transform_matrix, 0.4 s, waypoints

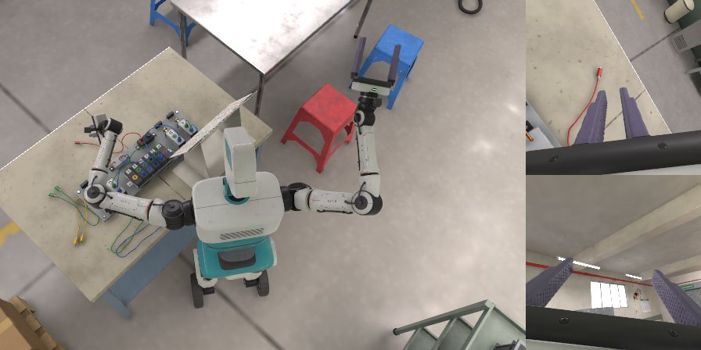R 382 -534 862, 74 -25 63, -13 -96 -23, 128. L 588 569 189, 44 49 -75, 81 13 57, 22. Base. Camera -562 187 1995, 41 -18 -90, -19 -98 10
right matrix: -0.662 -0.132 0.738 0.382 -0.090 -0.963 -0.253 -0.534 0.744 -0.234 0.625 0.862; gripper: 0.128
left matrix: -0.377 0.813 0.444 0.588 0.859 0.129 0.495 0.569 0.345 0.568 -0.747 0.189; gripper: 0.022
base: 0.000 0.000 0.000

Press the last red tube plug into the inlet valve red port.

right matrix: -0.661 -0.133 0.739 0.382 -0.091 -0.963 -0.254 -0.535 0.745 -0.235 0.624 0.862
left matrix: 0.058 0.909 0.412 0.605 0.675 -0.340 0.655 0.602 0.736 0.240 -0.633 0.111
